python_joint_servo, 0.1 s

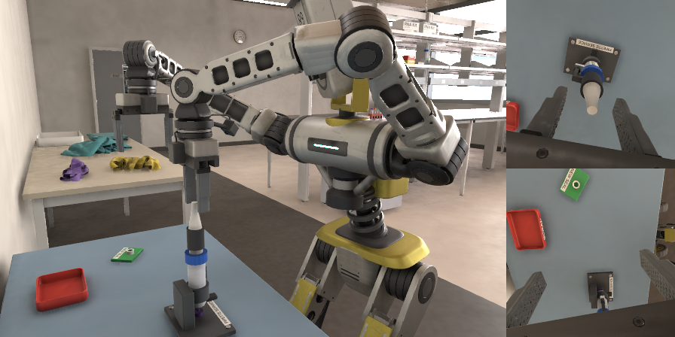R joints 134 52 -112 91 -63 103 126, 430 -290 1088, 0 0 -100, -100 -2 0, 110. L joints 133 -1 -125 78 -37 74 -132, 439 -27 1011, 0 0 -100, 14 99 0, 54. Torso joints 335. Base. Camera 755 553 1208, -60 -77 -20, -79 61 0
right.servo_j([2.340, 0.905, -1.952, 1.593, -1.107, 1.803, 2.206])
right.gripper.move(0.110)
left.servo_j([2.327, -0.019, -2.189, 1.358, -0.652, 1.291, -2.300])
left.gripper.move(0.054)
torso.move(0.335)
base.move(0.000, 0.000, 0.000)

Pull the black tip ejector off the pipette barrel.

right.servo_j([2.340, 0.905, -1.952, 1.592, -1.106, 1.803, 2.205])
left.servo_j([2.269, -0.028, -2.225, 1.387, -0.689, 1.209, -2.296])
left.gripper.move(0.047)
